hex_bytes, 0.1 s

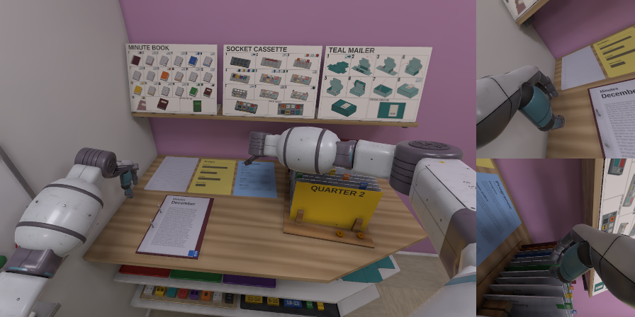R 226 526 798, 72 68 11, 2 -18 98, 15, tips 21 40 153, 34 75 155, 9 76 155. L -430 578 648, -1 100 6, 25 6 -97, 52, tips 21 -22 153, 30 -94 154, 6 -95 154. Base. Head -26 34. Camera 735, 0 56 83, 100 0 0

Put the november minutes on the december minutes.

7C27F283C800800800E05800800800800800800800800800800800800800800800901800800800800800800800800800800800800800800
